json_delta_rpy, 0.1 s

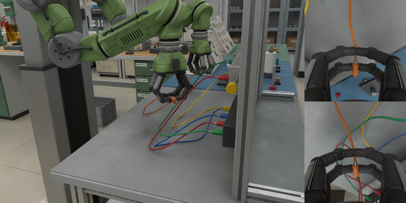R 387 -121 117, -1 0 -100, 75 66 -1, 0, tips 19 -6 129, 18 4 129, -18 12 128, -18 -11 129. L 384 259 101, 1 0 -100, -78 62 -1, 0, tips 18 6 128, 18 -4 128, -18 -11 128, -18 12 128. Base. Camera 648 -854 395, -38 86 -33, 92 38 -5

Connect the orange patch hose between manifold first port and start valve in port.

{"right": {"position": {"x": 4.5, "y": 15.1, "z": 14.5}, "rotation": {"roll": -0.6, "pitch": 0.1, "yaw": 4.2}}, "left": {"position": {"x": 4.1, "y": -1.6, "z": 3.1}, "rotation": {"roll": -0.5, "pitch": -0.6, "yaw": -2.2}}}
